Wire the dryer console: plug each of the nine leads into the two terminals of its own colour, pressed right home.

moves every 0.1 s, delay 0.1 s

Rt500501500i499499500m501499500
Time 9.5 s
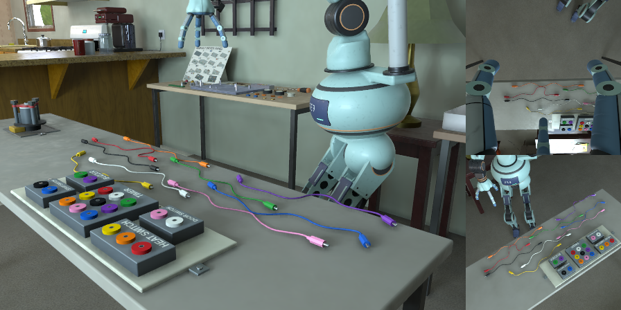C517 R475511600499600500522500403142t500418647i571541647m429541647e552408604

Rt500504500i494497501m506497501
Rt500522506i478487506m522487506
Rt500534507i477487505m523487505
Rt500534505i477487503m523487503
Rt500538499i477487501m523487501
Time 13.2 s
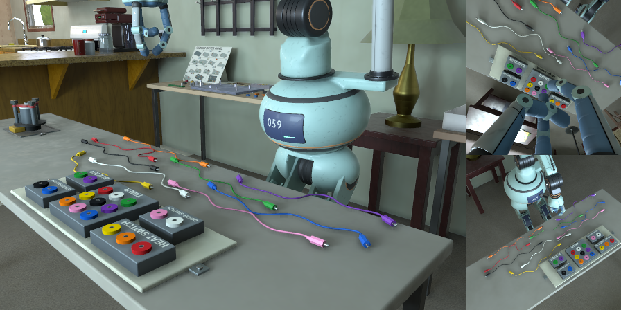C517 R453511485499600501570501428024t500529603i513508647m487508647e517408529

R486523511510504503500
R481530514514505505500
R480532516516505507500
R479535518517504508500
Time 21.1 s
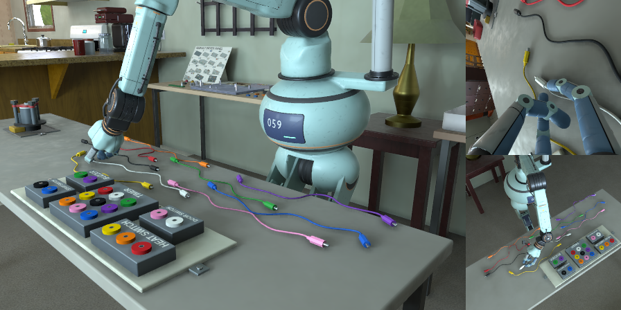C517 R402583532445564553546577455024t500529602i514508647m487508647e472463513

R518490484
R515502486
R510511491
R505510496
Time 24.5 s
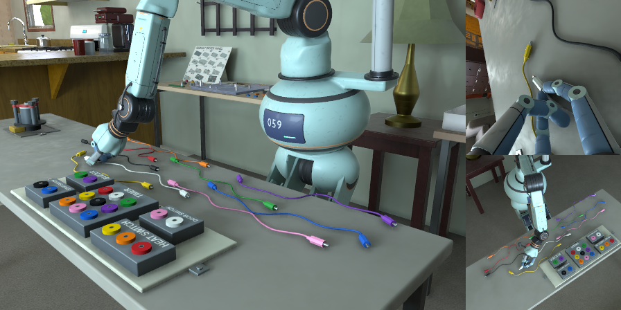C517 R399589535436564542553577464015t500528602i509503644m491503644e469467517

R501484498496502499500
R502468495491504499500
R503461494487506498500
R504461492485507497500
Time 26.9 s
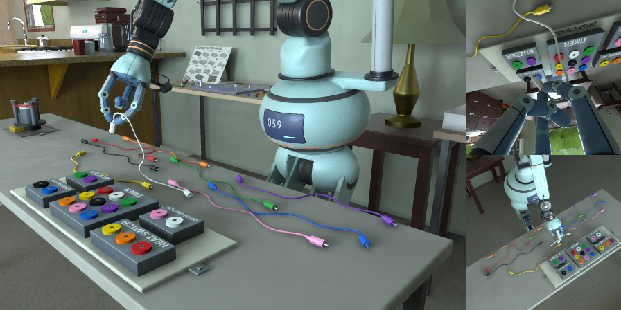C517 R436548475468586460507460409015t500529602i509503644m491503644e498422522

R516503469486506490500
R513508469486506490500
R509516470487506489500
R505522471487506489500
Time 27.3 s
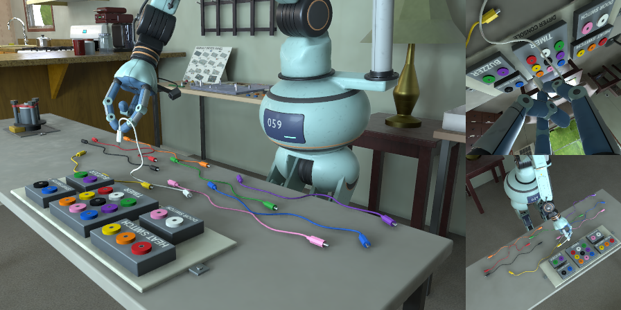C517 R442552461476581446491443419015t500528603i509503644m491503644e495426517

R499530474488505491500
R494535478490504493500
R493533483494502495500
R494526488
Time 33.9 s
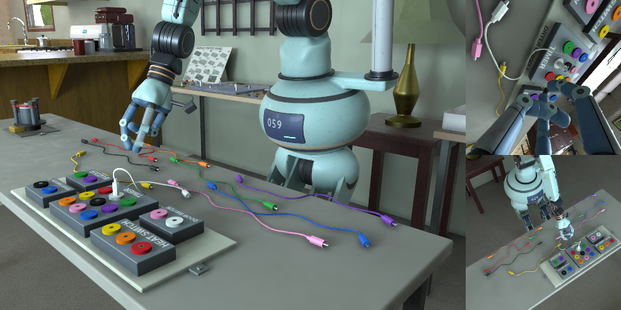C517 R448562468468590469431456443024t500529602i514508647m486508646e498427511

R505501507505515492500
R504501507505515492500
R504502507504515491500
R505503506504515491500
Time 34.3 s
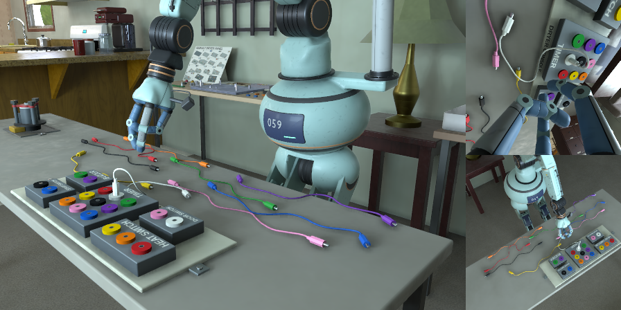C517 R450562472475595482414469458024t500528603i514508647m486508646e499427510

R505503506503515491500
R505503506503515491500
R504504507503515490500
R504505506502514490500
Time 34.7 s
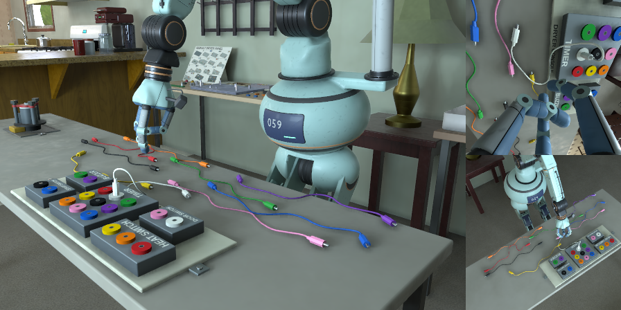C517 R453564475485599491404484478024t500529602i514508647m486508646e498429509

R504505506501514489500
R504504506501515489500
R504505506501515489500
R504505506500514490500
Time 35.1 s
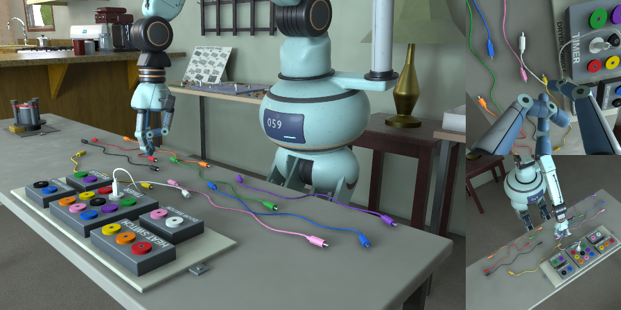C517 R456567478502600494400502503024t500529602i514508647m486508646e494432510

R504505507499514490500
R504505506499514489500
R504506506498514489500
R504506505498514489500
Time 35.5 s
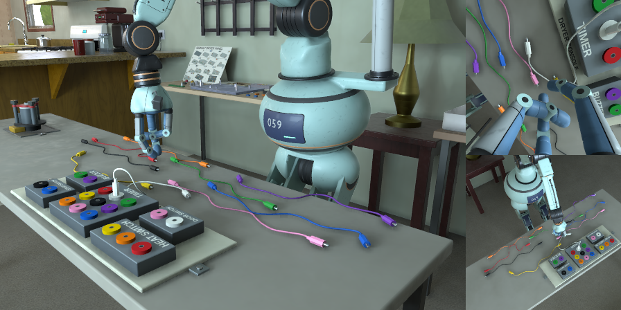C517 R458569480514599491404516521024t500529603i514508647m486508646e490435512

R504506506497515489500
R505506506496514489500
R505507506496514489500
R504507505496514489500
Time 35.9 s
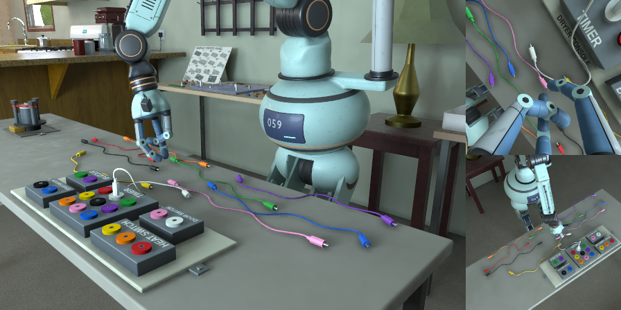C517 R460571482527594481414533540024t500529602i514508647m486508646e485439515

R504507505495514490500
R504506505495514490500
R505507505494514490500
R505508504493513491500
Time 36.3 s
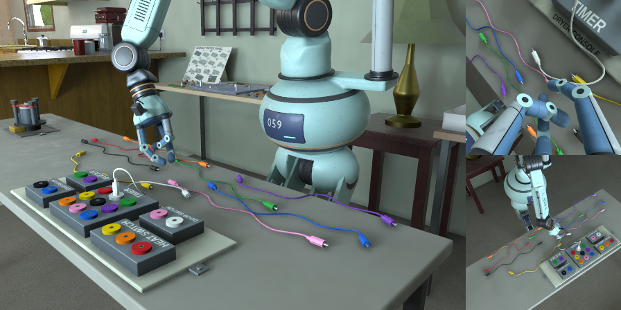C517 R462574484536587467430549553024t500528603i514508647m486508646e479443519

R506509503493514491500
R506508502493514491500
R505508502492514491500
R504509501492514492500
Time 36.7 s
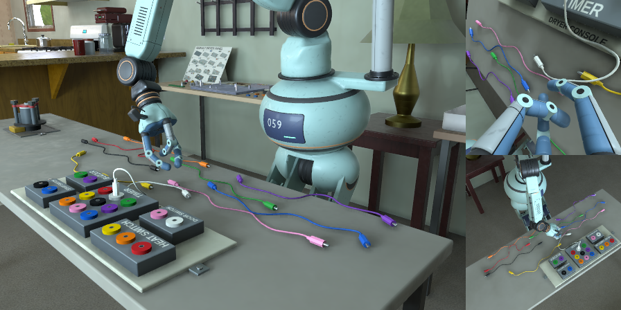C517 R465577484538578450450563559024t500529602i514508647m486508646e474449523

R505510498492513492500
R504509496491513493500
R503508496493511495500
R503508496495508497500
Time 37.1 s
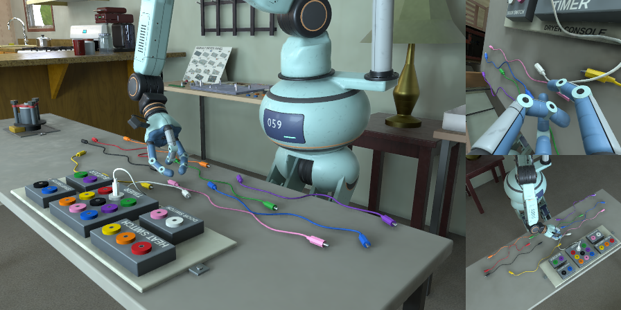C517 R466581482534566434470575559024t500528603i514508647m486508646e469456526

R502505497497504499500
R501502499
hold
hold
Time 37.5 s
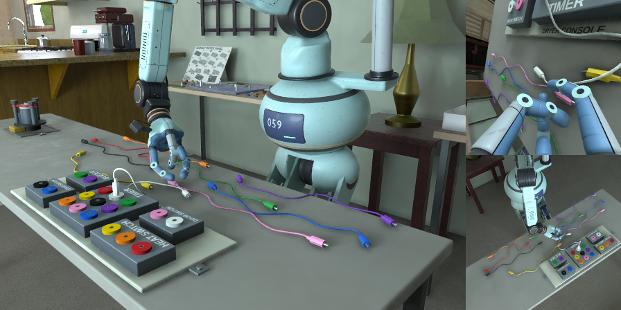C517 R467582482533565431471576558024t500529602i514508647m486508646e468458526

R507504488500501500500
R512507478500502500500
R511509478500502500500
R508509484
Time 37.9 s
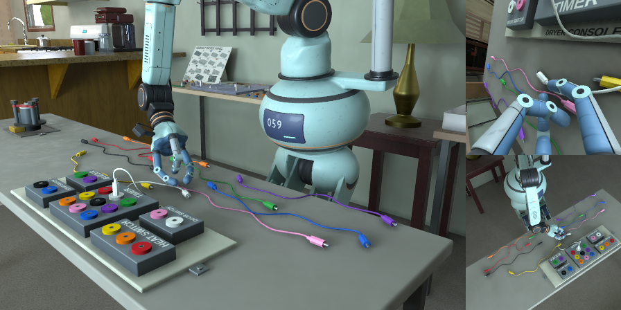C517 R470585475532565431472576559024t500529603i514508647m486508646e470459521

R505508491
R502507496
R500506500
R499506501
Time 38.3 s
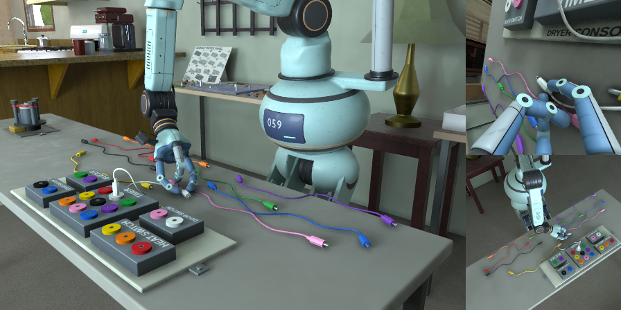C517 R472588472532565431473576559024t500529603i514508647m486508646e470462519

hold
R500502501i500502501m501502501
Rt500500499i500504502m501504502
Rt500499496i500506502m502506502
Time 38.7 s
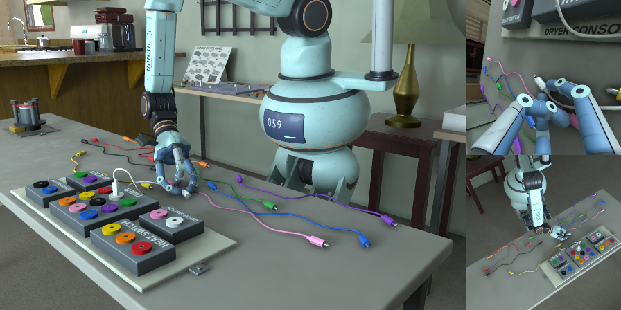C517 R471588473532565431473576559022t500528603i513506646m487506646e469463519

Ri490499499m511499499
Rt500499494i479493487m521493487
Rt500499494i481493488m518493488
Rt500501500i485496490m515496490
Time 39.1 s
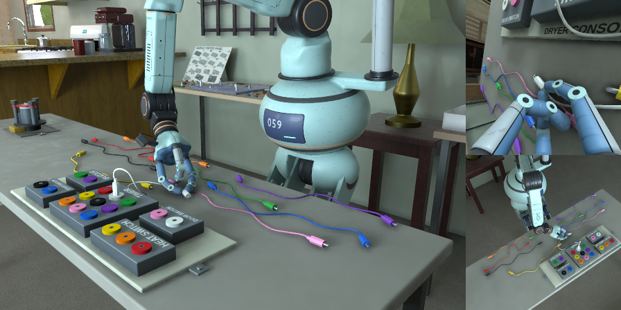C517 R471589473532565431473576559014t500527595i509501644m491501644e469463519

Rt500501504i486500493m514500493
Rt500501506
Rt500500505
hold
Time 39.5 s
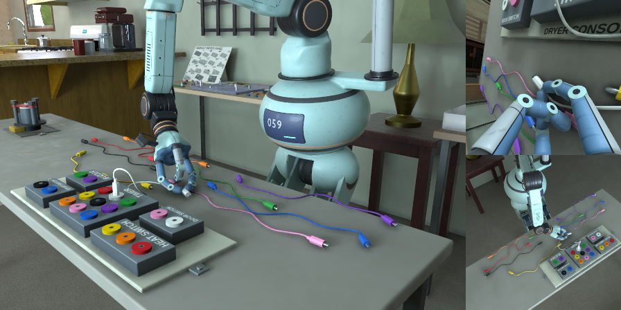C517 R471589473531565431472576559015t500528598i509502644m492502644e469463519

hold
hold
hold
hold
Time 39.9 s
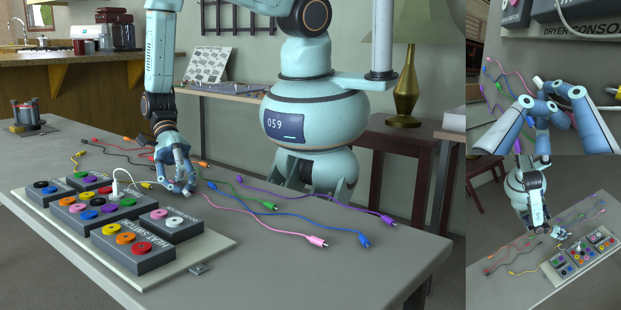C517 R471589473531565431472576559015t500528600i509502644m492502644e469463519

R501489498501496502500
R501477497503492506500
R500473497504489509500
R500474497505488511500t500501500
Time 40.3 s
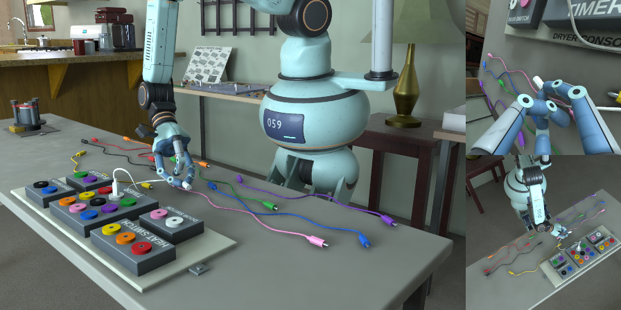C517 R471581472533570437460571558015t500528602i509502644m492502644e474453518

R501476496506487512500
R501477495505486512500
R502478494504486513500
R502479493504487513500
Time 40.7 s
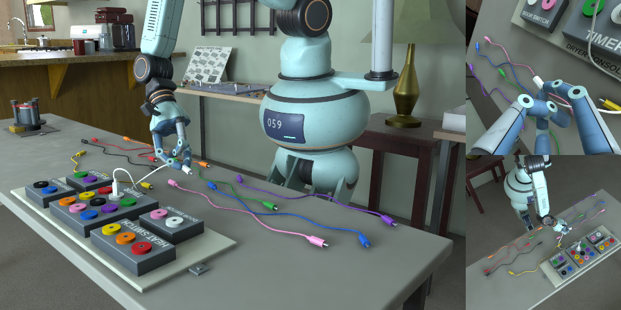C517 R472570470529582450434555552015t500529602i509502644m492502644e483440516

R502479491504487513500
R503481489503487512500
R504481488502486513500
R504482487502486513500
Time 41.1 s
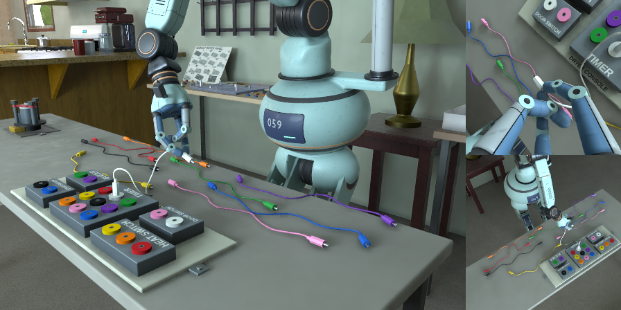C517 R473563466522588458418540540015t500529602i509502644m492502644e493430514

R504484486502487513500
R505486485501487513500
R506487484500487513500
R506488483500487514500
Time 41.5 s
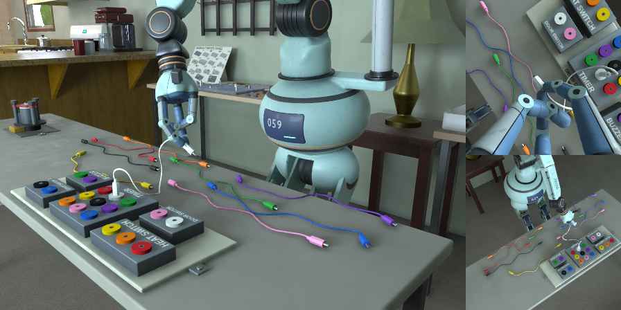C517 R475556460512592463405522523015t500529602i509502644m492502644e502424512

R506490482500487514500
R506491482500487513500
R506492481499488514500
R506493481499488514500
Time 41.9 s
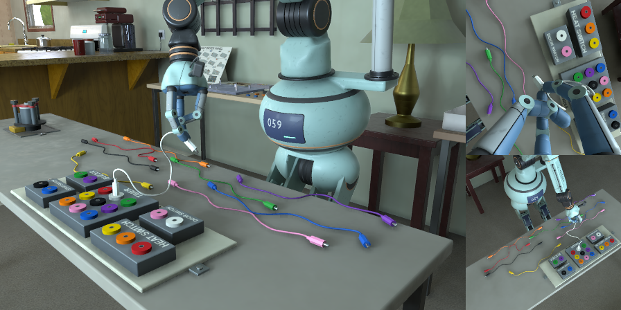C517 R477552451499593464400501504015t500529602i509502644m492502644e509421510

R506495481499488514500
R506495480499488515500
R506496481499488515500
R505496480500488515500
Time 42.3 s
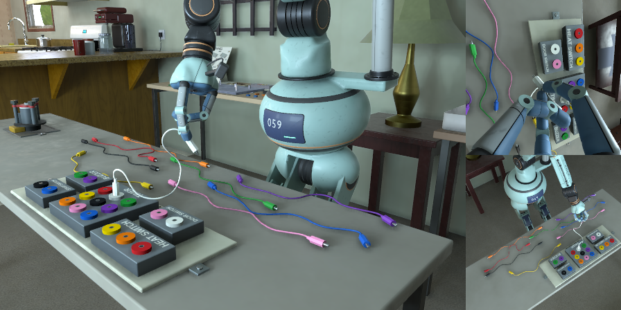C517 R479550443486591462403479486015t500529602i509502644m492502644e514420507

R505498480500488514500
R504500479500489514500
R503502478501489515500
R503504479501489514500
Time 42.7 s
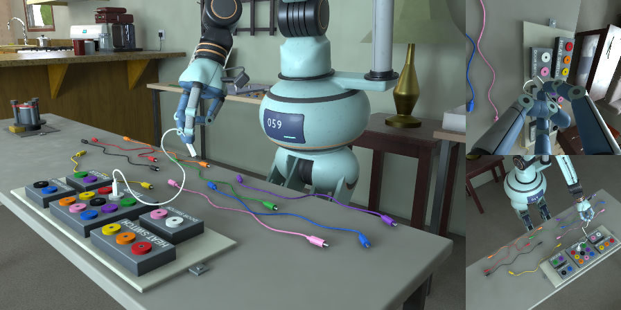C517 R480550434473587459414459469015t500529602i509502644m492502644e518422501

R501507479502489514500
R499510480502489515500
R498513482502489515500
R497517484501490514500
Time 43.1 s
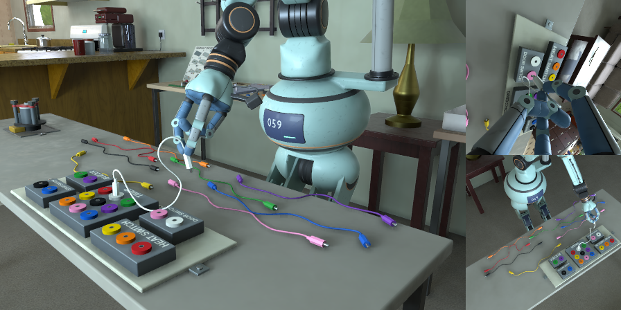C517 R480555424460581456434442453015t500529602i509502644m492502644e519428494

R493523484501491513500
R491529485501492512500
R490528487501495507500
R492524491
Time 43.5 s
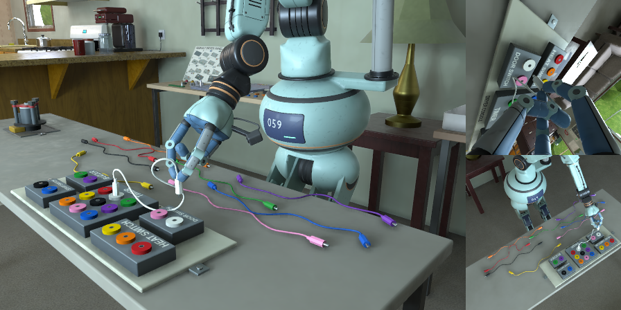C517 R476566418454576454447435446015t500529602i509502644m492502644e517440485

R495514496500500501500
hold
hold
hold
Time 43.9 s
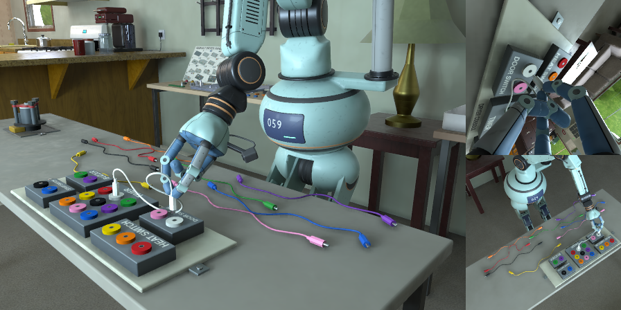C517 R475568418453575454447434446015t500529602i509502644m492502644e516443483

R501503500499501500500
R501507500498501500500
R501508500498501500500
R500506500
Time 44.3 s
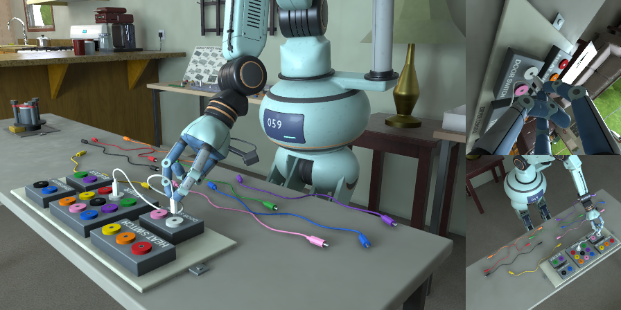C517 R475571418453574453447433448015t500529602i509502644m492502644e516445482

R500505500
R500505501
R501506501
R501506501
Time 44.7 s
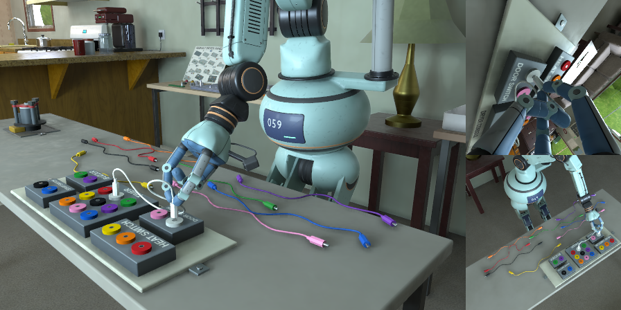C517 R475573418452574452446433449015t500529602i509503644m492503644e515447481

hold
hold
hold
R500503500
R500505500
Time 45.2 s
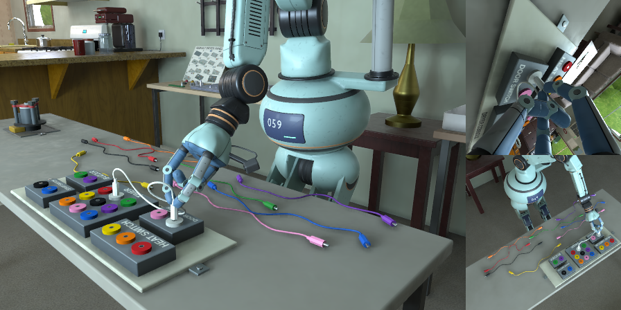C517 R475574418452574452447433449016t500529602i509504645m492504645e515447480

R500506500
R500506500
R501506501
R501507501
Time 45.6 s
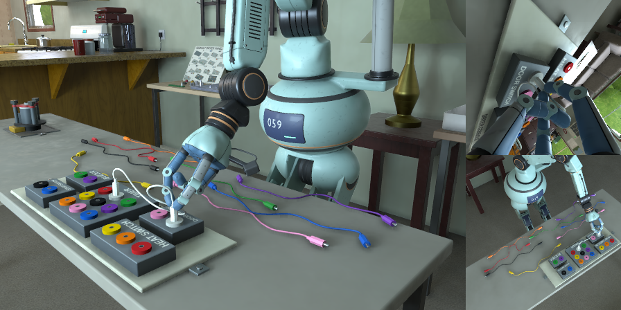C517 R475575418452574452447432449017t500529602i509506645m492506645e515448480

R501507501501500500500
hold
R500506500t500499499i486494492m514494492
hold
R500505500
R499500499
